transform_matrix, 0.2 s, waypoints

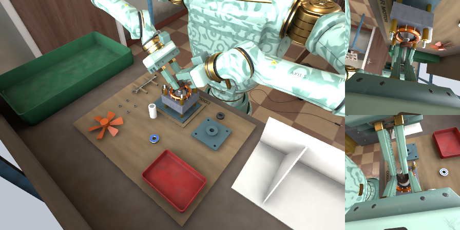R 397 -2 950, -4 70 -72, 100 6 1, 31. L 396 11 987, 2 -83 -56, 100 1 1, 11. Base. Camera 777 321 1375, -47 -44 -76, -66 75 -3
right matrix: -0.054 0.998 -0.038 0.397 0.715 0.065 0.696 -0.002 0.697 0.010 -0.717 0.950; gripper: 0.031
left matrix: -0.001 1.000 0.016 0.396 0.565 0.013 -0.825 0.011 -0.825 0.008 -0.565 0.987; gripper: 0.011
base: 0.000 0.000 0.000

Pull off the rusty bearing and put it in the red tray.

right matrix: -0.001 1.000 0.000 0.396 0.706 0.001 0.708 -0.003 0.708 0.000 -0.706 0.956; gripper: 0.000
left matrix: 0.000 1.000 0.017 0.396 0.578 0.014 -0.816 0.012 -0.816 0.010 -0.578 0.981; gripper: 0.000
